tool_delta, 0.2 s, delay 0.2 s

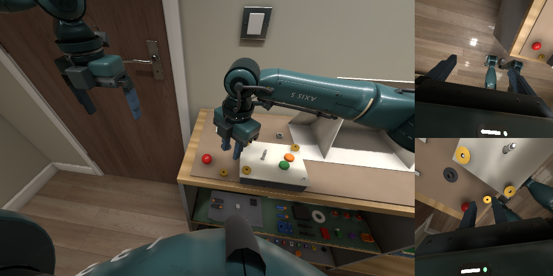R 67 341 302, 0 100 0, 62 0 -78, 32. L -226 221 324, 0 100 0, 99 0 -16, 110. Base. Camera 438, 0 69 72, 100 0 0

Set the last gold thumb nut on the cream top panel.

R478504515500500414500
